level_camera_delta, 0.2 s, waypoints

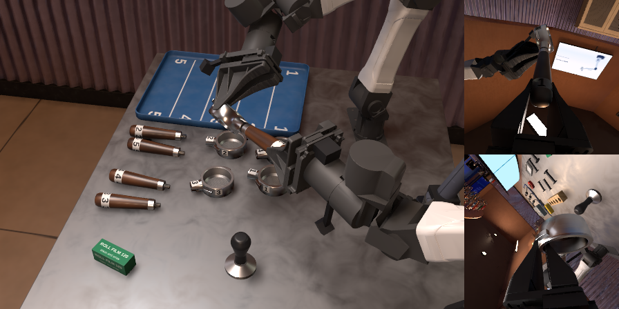R -25 585 790, -29 37 -88, 52 84 18, 8. L 75 581 664, -55 -8 83, -83 1 -55, 29. Camera 819, 0 66 75, 100 0 0

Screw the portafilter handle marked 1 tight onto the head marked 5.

R500500500500500500492 L500500500473510542490
